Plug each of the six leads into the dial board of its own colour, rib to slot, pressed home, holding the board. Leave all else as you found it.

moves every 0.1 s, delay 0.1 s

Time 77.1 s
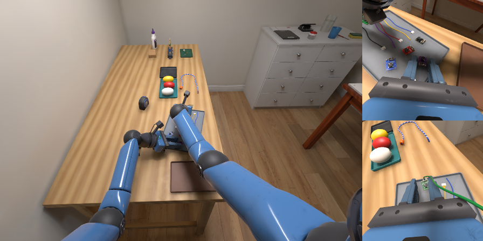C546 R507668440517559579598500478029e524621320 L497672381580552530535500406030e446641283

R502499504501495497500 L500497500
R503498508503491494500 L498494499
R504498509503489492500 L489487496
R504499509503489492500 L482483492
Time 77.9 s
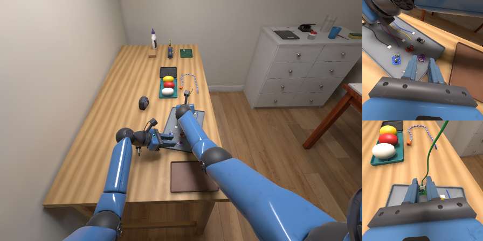C546 R508669446510554584599488496021e527620322 L491666379580552530535500406030e444643281

hold
hold
R500500499500500500478
R500500499
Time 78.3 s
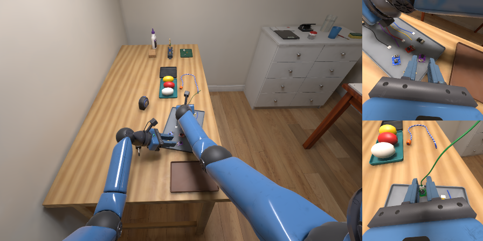C546 R508670446510554584599488496021e527619323 L491666379580552530535500406030e444643281

hold
hold
hold
hold
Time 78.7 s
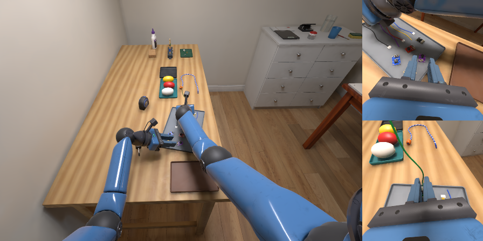C546 R508670445510554584599488496010e527619322 L491667379580552530535500406030e444643281

hold
R500498500
R501495500500500501500
R501493500500500505500
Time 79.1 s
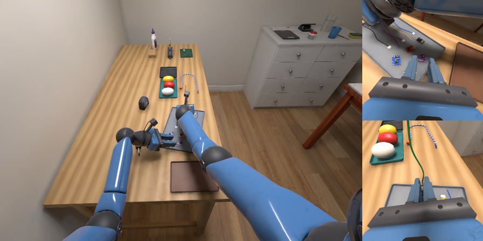C546 R508669445510554584599488496010e527619322 L491667379580552530535500406030e444643281

R502493500499500508500
R502493500498500508500
R501494500499499506500
hold
